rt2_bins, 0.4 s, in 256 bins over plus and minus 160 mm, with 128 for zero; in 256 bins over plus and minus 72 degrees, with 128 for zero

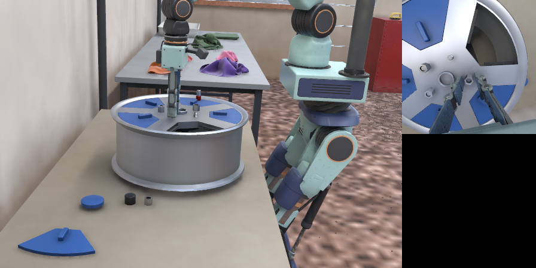R 455 234 210, 0 0 -100, 11 99 0, 30. Base. Camera 380 1481 567, -1 -94 -33, -100 -1 5

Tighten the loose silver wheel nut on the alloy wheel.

0 128 128 127 129 129 120 255 128 128 128
